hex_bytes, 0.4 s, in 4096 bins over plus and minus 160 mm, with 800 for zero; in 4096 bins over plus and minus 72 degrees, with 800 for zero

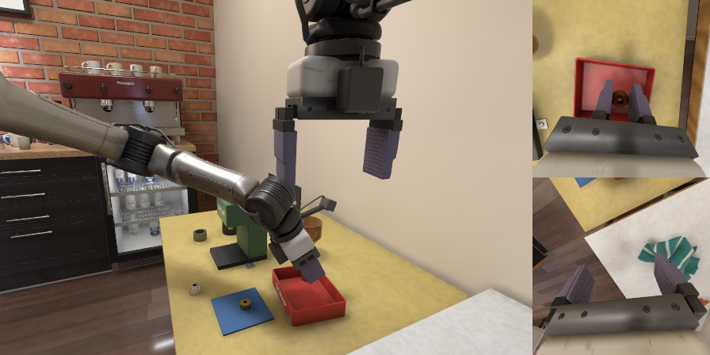R 72 51 272, 0 100 3, 98 -1 20, 94. L 94 300 471, 49 86 12, 22 1 -98, 26. Camera 375, 0 23 97, 100 -1 0

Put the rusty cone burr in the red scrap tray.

80080080080080080000076C801903800800800FF5
